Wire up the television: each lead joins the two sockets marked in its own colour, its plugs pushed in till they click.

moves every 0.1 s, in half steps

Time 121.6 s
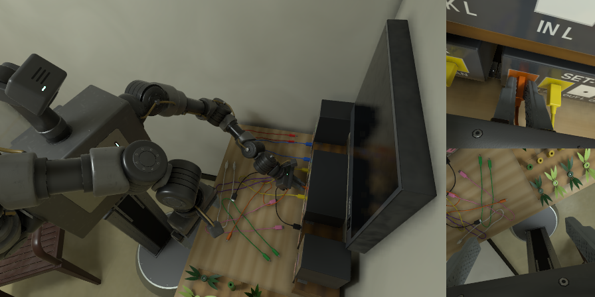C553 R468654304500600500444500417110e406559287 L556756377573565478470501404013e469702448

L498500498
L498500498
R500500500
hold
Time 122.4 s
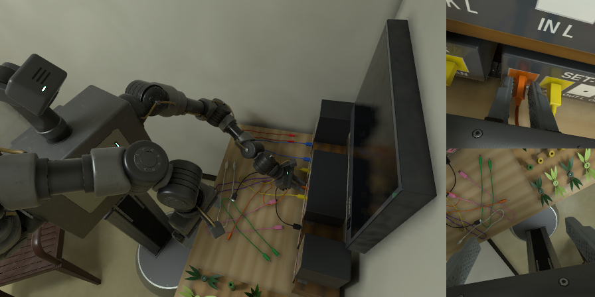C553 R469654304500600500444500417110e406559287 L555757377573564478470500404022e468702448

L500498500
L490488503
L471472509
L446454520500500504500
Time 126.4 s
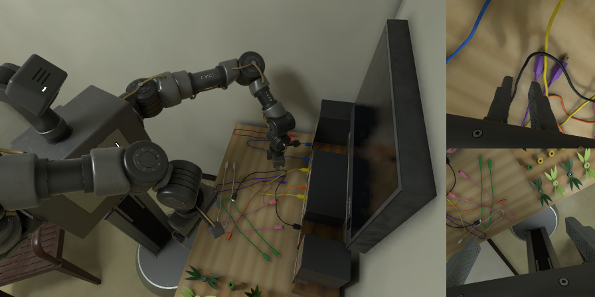C553 R468654304500600500444500417110e406559287 L530755405500600500501500400022e506645444

Le510474483
hold
hold
hold
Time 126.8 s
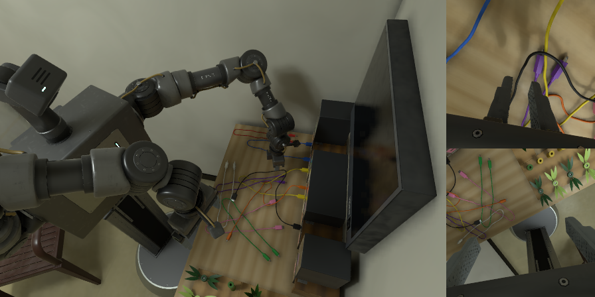C553 R468654304500600500444500417110e406559287 L530755405500600500501500400022e508641441

L500518498500500500494
L498534496e501530490
L498546496e497544492
L500544498e495544494
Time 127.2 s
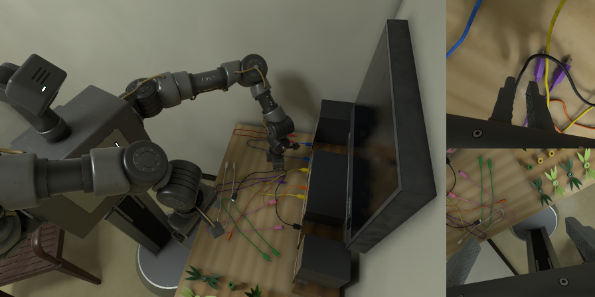C553 R468654304500600500444500417110e406559287 L530761404500600500501500400016e508646440

L500542500e495536494
L500536500
L500522500
hold
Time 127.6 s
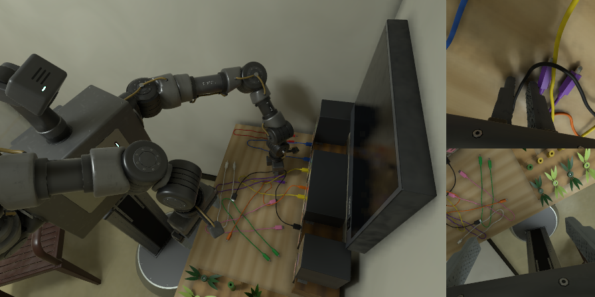C553 R468654304500600500444500417110e406559287 L530768404500600500501500400016e507652438

L500502498
hold
hold
L498500500500500500484
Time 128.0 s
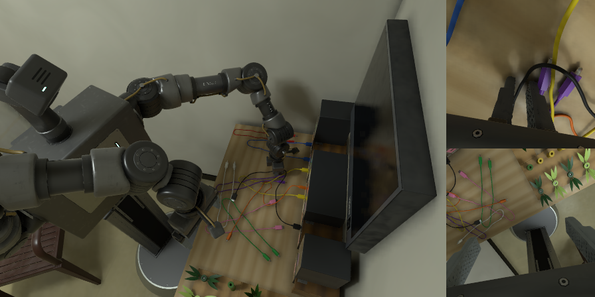C553 R468654304500600500444500417110e406559287 L530768404500600500501500400016e507652438

hold
hold
hold
hold
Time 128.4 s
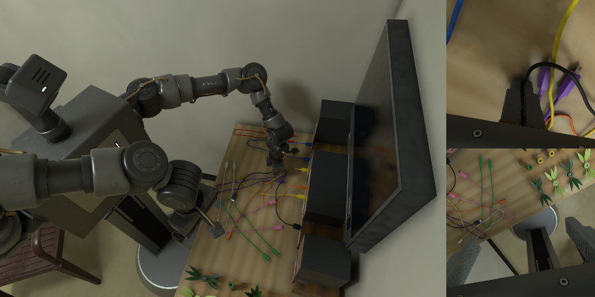C553 R468654304500600500444500417110e406559287 L530768404500600500501500400003e507652438

hold
hold
hold
L498478502
L496454504500502500500
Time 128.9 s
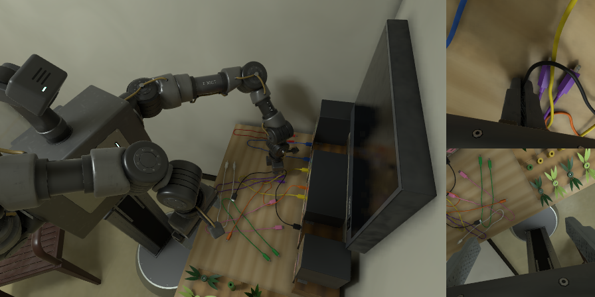C553 R469654304500600500444500417110e406559287 L530766404500600500501500400003e507651439

L491438509500506500500
L486440516500512500500
L480450518500518500500
L478466519500524500500
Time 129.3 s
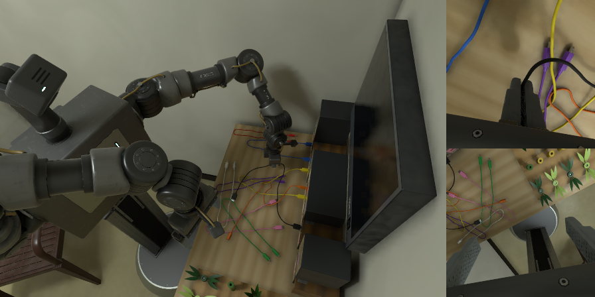C553 R468654304500600500444500417110e406559287 L527755407500600500492500400003e505644446

L478480521500526500500
L478488521500526502500
L476498519500526502500
L476510517500526500500
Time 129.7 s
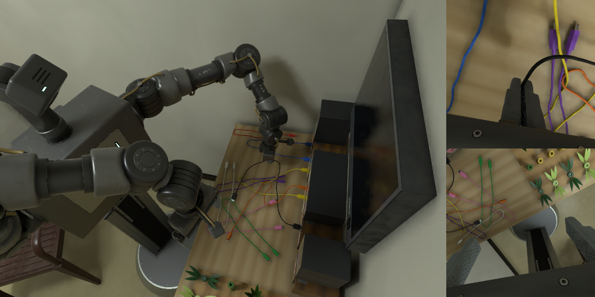C553 R468654304500600500444500417110e406559287 L523753411500600500476500403003e502642452

L475518515500524500500
L475524515500524500500
L475536515500524500500
L477548515500524500500
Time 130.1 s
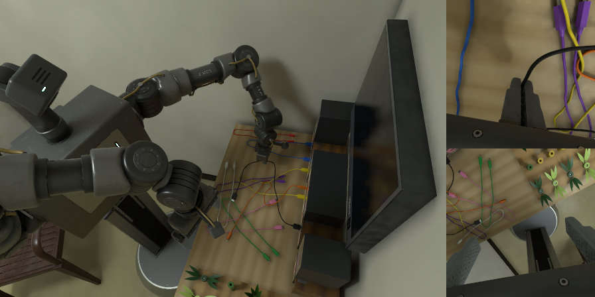C553 R468654304500600500444500417110e406559287 L518759414500600500459500409003e501644453

L483552510500520500500
L487548506500514500500
L492532503
hold
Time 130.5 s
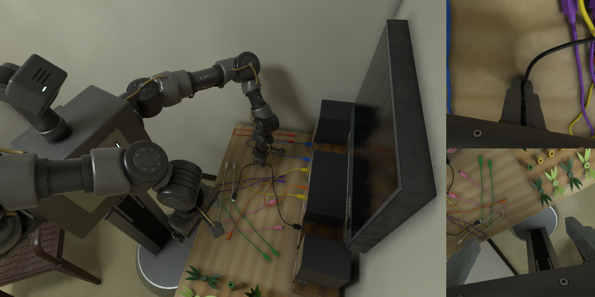C553 R469654304500600500444500417110e406559287 L516767415500600500451500413003e502649451

hold
hold
hold
L500500500500502500521
hold
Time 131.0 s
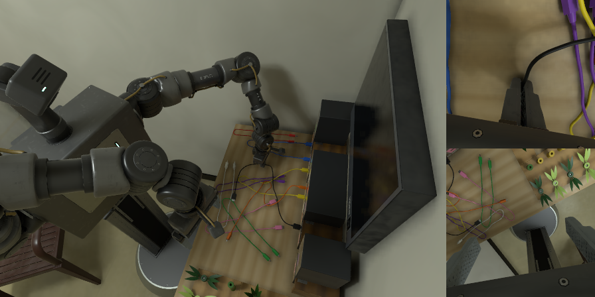C553 R468654304500600500444500417110e406559287 L516767415500600500451500413006e502649451

hold
hold
L500494500
L500472500
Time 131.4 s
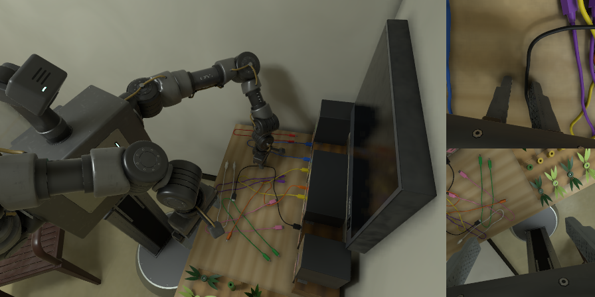C553 R468654304500600500444500417110e406559287 L516766415500600500450500413024e502649451

L498446496498502498500
L489440477492512497500
L481450458485522496500
L476470442479530496500
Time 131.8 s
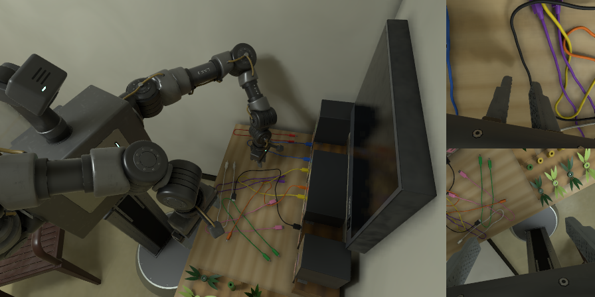C553 R468654304500600500444500417110e406559287 L513756410502600494442496418024e499644457

L473484437477534494500
L473494435477536494500
L471496435477536494500
L471496435477536494500
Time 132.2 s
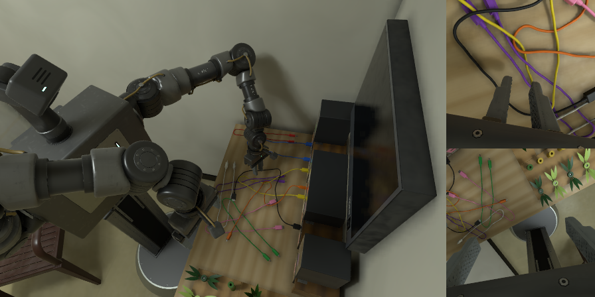C553 R469654304500600500444500417110e406559287 L508755398502598478424487436024e498645458

L469494435475538495500
L469494435475538493500
L469494437477536492500
L469494435477536494500
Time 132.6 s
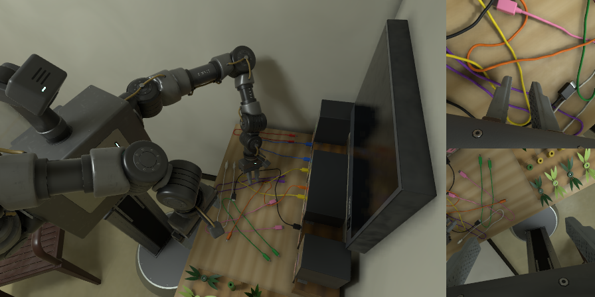C553 R468654304500600500444500417110e406559287 L502754385499593463410483459024e498647457

L469494435477536494500
L469494435475536495500e510510481
L467494437475536495500
L469492439477536494500
